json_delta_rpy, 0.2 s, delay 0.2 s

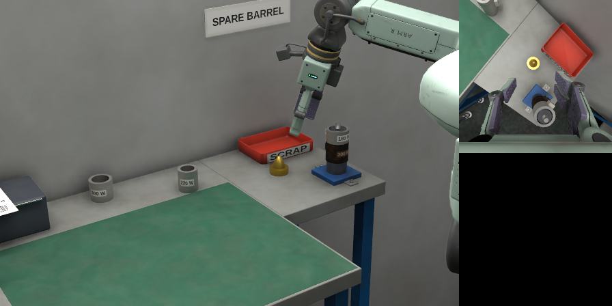R 797 -85 129, 29 11 -95, 65 -75 12, 71. Base. Camera -351 741 668, 80 -46 -40, -51 -86 -3

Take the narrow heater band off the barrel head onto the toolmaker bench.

{"arm": {"position": {"x": -18.9, "y": -13.1, "z": 10.2}, "rotation": {"roll": 4.0, "pitch": -5.4, "yaw": -13.0}}}
